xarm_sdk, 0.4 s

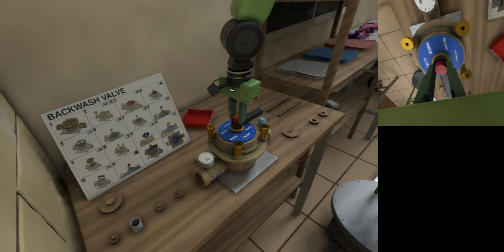R 804 48 170, 0 0 -100, 61 -79 0, 25. Base. Camera 911 567 529, 7 -82 -57, -99 -1 -11
arm.set_servo_cartesian([804.0, 48.0, 170.4, 180.0, -0.1, 37.8])
arm.set_gripper_position(204)
base.move(0.0, 0.0, 0.0)

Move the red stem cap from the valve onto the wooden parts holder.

arm.set_servo_cartesian([804.0, 48.0, 174.2, 180.1, -0.1, 37.7])
arm.set_gripper_position(95)
base.move(0.0, 0.1, 0.0)
